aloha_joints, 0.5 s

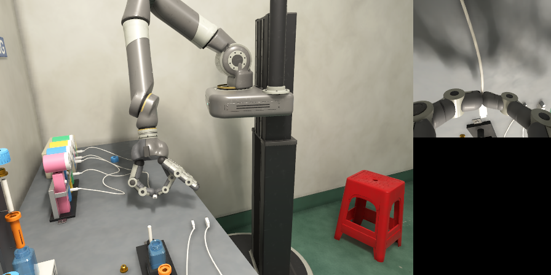R joints -6 47 31 130 -66 6 -89, 353 303 53, -7 30 -95, -100 0 7, 0, tips 0 -11 158, 30 126 156, 0 9 161, -30 126 155. Torso joints 830. Base. Camera 234 1105 462, -6 -96 -28, -100 7 -4
[-0.104, 0.826, 0.537, 2.272, -1.159, 0.103, -1.561, 0.00, 0.000, -0.011, 0.158, 0.030, 0.126, 0.156, 0.000, 0.009, 0.161, -0.030, 0.126, 0.155, 0.830, 0.000, 0.000, 0.000]

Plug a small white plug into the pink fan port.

[-0.314, 0.715, 0.182, 2.344, -0.629, -0.367, -1.314, 0.00, 0.000, -0.007, 0.155, 0.030, 0.126, 0.156, 0.000, 0.000, 0.155, -0.030, 0.127, 0.155, 0.830, 0.000, 0.000, 0.000]
